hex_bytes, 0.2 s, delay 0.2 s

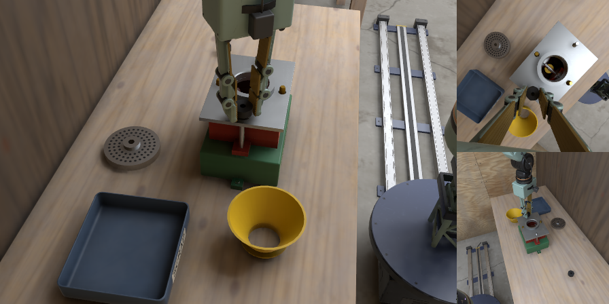R 31 545 651, 0 100 0, 93 0 37, 34. Camera 1555, 1 72 70, 100 -1 0

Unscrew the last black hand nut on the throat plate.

7FE7FF8008017FE430DC4
